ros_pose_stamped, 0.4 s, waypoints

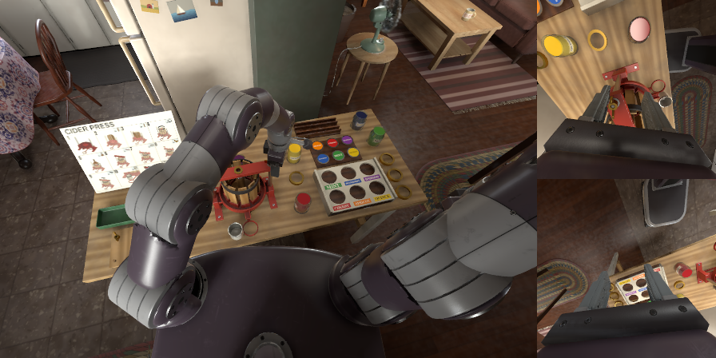R 210 -435 379, 0 1 -100, 0 100 1, 60. L 470 -36 260, 0 0 -100, -96 26 0, 56. Base. Camera 9 -2 967, 50 0 -87, -1 -100 0
right_pose: {position: {x: 0.2099, y: -0.4346, z: 0.3794}, orientation: {x: 0.000, y: 1.000, z: 0.003, w: 0.001}}
right_gripper: {position: 0.0599}
left_pose: {position: {x: 0.4701, y: -0.0355, z: 0.2598}, orientation: {x: -0.606, y: 0.795, z: 0.001, w: 0.002}}
left_gripper: {position: 0.0556}
base: {forward: 0.0000, left: 0.0000, turn_left: 0.000}

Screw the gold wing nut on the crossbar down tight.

right_pose: {position: {x: 0.2097, y: -0.4352, z: 0.3791}, orientation: {x: 0.000, y: 1.000, z: 0.002, w: 0.002}}
left_pose: {position: {x: 0.4975, y: -0.0125, z: 0.2594}, orientation: {x: -0.606, y: 0.796, z: 0.001, w: 0.002}}
left_gripper: {position: 0.0446}
